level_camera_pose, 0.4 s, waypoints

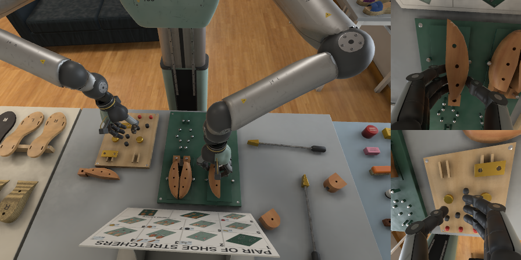R -275 700 483, 16 99 -2, -98 16 8, 28, tips 0 -24 145, 23 22 146, 0 22 146, -23 22 146. L 51 723 336, 2 100 -3, -100 2 8, 25, tips 0 25 144, 23 -22 146, 0 -17 146, -23 -17 146. Base. Camera 775, -2 82 57, 100 2 0
R431675371516599498402516508028t500500500i500500500m500500500r500500500 L513681334502600497400502508025t500500500i500500500m500500500r500500500 B500500500

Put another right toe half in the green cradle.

R431675371516599497402517508028i500501500 L513685334502600498400502508011t500471488i500518493m500516494r500516494
